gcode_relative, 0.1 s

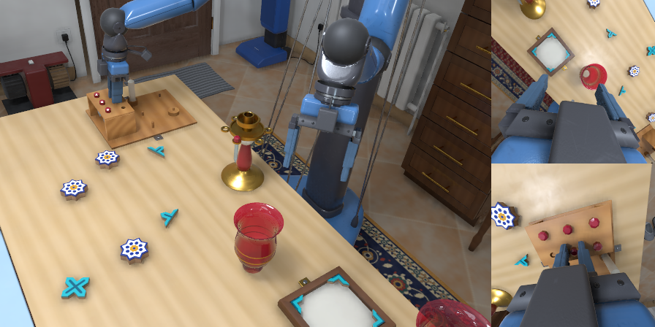R 612 -246 101, 11 -1 -99, -6 -100 0, 21. L 485 464 314, 26 22 -94, 64 -77 0, 94. Base. Camera 972 897 843, -46 -61 -64, -83 55 7

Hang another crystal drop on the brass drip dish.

T1 G91 G1 X0.0 Y0.0 Z0.0 A0.0 B0.0 C0.0 S18.0
